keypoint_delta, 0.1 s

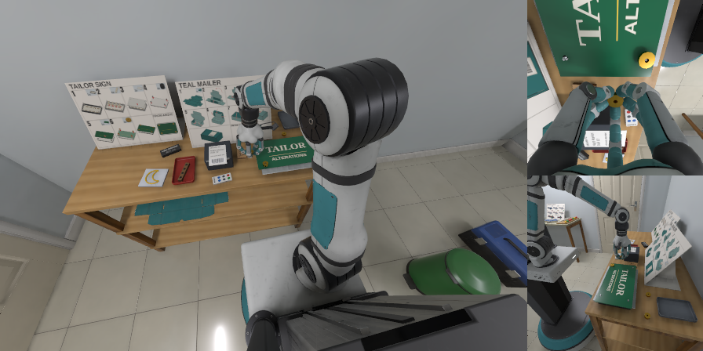R -52 568 523, -1 100 -1, -68 -2 -73, 21, tips 0 -16 147, 16 -5 147, 12 16 146, -12 17 147, -18 -6 146. Base. Head -11 55. Camera 1468, 0 82 57, 100 0 0

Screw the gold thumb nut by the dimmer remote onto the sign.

R515500537483500496521500507t500509495i487504493m492490494r509488493l510504495 B500500500
